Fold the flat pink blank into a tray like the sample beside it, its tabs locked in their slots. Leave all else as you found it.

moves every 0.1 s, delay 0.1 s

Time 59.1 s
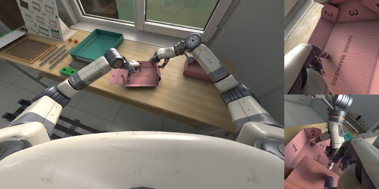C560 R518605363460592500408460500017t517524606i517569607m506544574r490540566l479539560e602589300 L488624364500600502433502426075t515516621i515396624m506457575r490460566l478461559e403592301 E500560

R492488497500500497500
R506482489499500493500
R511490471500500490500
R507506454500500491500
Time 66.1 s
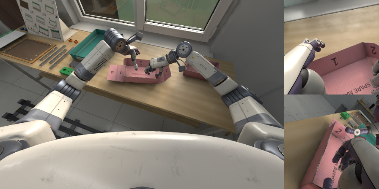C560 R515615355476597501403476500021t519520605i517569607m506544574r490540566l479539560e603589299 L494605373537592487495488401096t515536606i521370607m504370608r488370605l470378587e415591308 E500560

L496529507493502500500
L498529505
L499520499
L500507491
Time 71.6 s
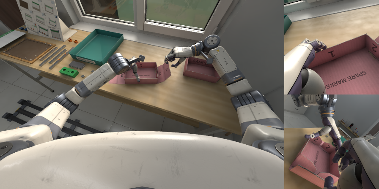C560 R543604363448586500414448499017t517524607i517569607m506544574r490540566l479539560e610588293 L495616364538592507503506400096t517536607i522375611m504371609r488370605l471381590e409601297 E500560

R525536497500500508500
R510538499500500505500
R504534500500500503500 Lt498495503r500501501
R497521500499500503500
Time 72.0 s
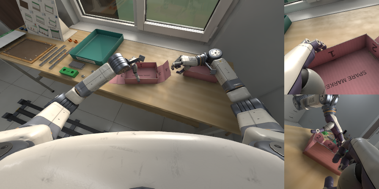C560 R551616362439579500421439499017t517524607i517569607m506544574r490540566l479539560e611593287 L495616364538592507503506400096t517535608i522375611m504371609r488370605l471381590e409601297 E500560

R489505501499499503500
R477491502500500504500 Lr500502501
R467483503500500504500e489507505
R462484504500500504500
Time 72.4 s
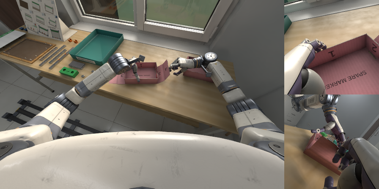C560 R546617362436576500424436499017t517524607i517569607m506544574r490540566l479539560e608596287 L495616364537592507503506400096t517536607i522375611m504371609r488371606l471381590e409601297 E500560

R462489505 Lr499500500
R464495506500500502500
R464498505
R466502503500500499500i499501501
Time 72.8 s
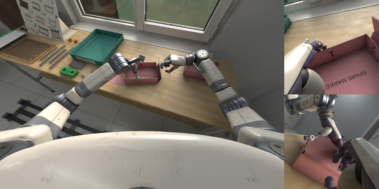C560 R532613364433574499426433499017t517524607i517569607m506544574r490540566l479539560e603598290 L495616364537592507503506400096t517536607i522375611m504371609r488371606l471381590e409601297 E500560

R469506501500500497500
R477509500500500491500
R486511499500500486500 Lr501500500
R493510500500500481500 Lt499495503
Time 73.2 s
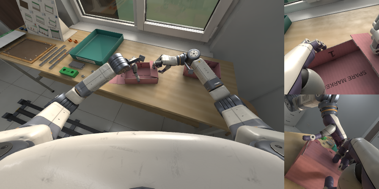C560 R522615364438579499421438499017t517524607i517569608m506544574r490540566l479539560e599599293 L495616364537593507503506400096t517536607i521375611m504371609r487371606l471381590e409601297 E500560

R496509500500500480500 Li500502501
R496508501500500479500
R496508501500500479500 Lr499501501
R497508501500500478500
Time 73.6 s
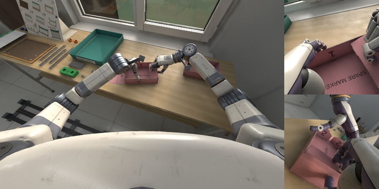C560 R521618364460592499408460499018t517524606i517570608m506544574r490540566l479539560e601593297 L495616364537592507503506400096t517536607i522375611m504371609r488371606l471381590e409601297 E500560

R498508500500500478500
R498508500501500478500
R499509501500500479500t501501500 Lr500501501
R500507501500500484500 Li499501501l500500501
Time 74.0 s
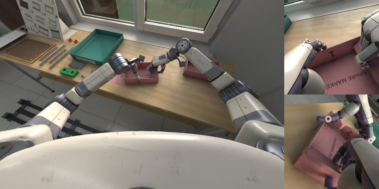C560 R521620364487599500401487499018t517524607i517570608m506544573r490540566l479539560e600586303 L495616364537592507503506400096t517536607i522375611m504371609r488371606l471381590e409601297 E500560

hold
Li499502501r500502501
Ri500499499
R500502501t500501499m500500502 Lt498494504
